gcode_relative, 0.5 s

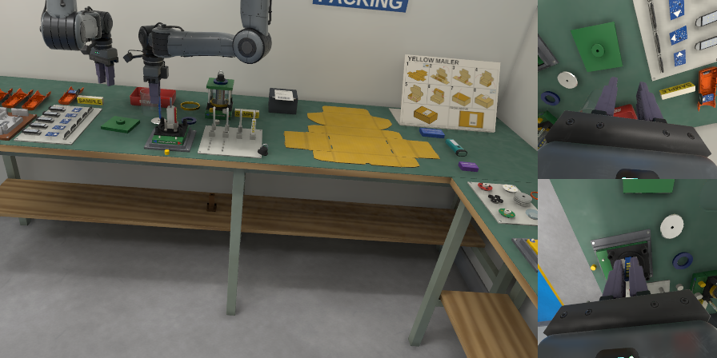R 171 60 946, 0 0 -100, 100 0 0, 13. L 300 267 950, 0 0 -100, 50 87 0, 34. Base. Camera -1240 -282 1501, 86 -5 -51, 0 -100 9

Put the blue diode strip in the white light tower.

T1 G91 G1 X-0.4 Y-20.5 Z-0.7 A1.6 B0.0 C0.0 S0.0
